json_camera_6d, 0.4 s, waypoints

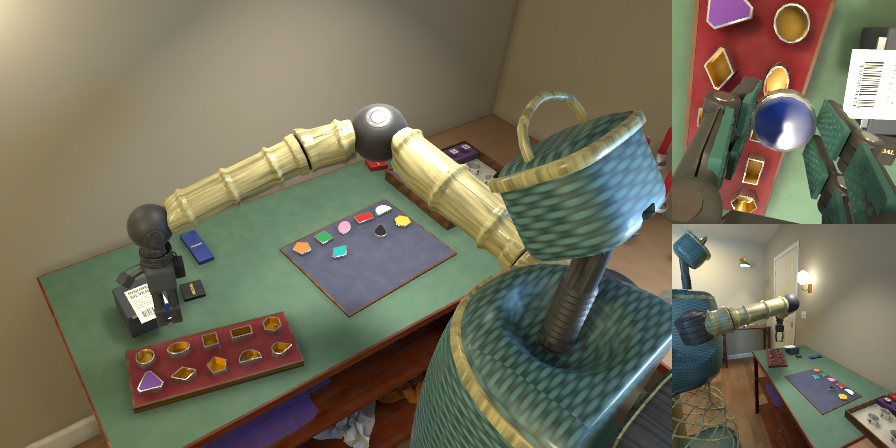R -364 181 1299, -4 77 64, -33 -61 72, 45. Camera 1156, 4 -76 -65
{"arm": {"position": [-0.364, 0.181, 1.299], "rotation": [-0.942, 0.188, -0.279, -0.334, -0.613, 0.716], "gripper": 0.045}}

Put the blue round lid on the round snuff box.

{"arm": {"position": [-0.407, 0.245, 1.318], "rotation": [-0.941, 0.181, -0.285, -0.334, -0.618, 0.712], "gripper": 0.038}}
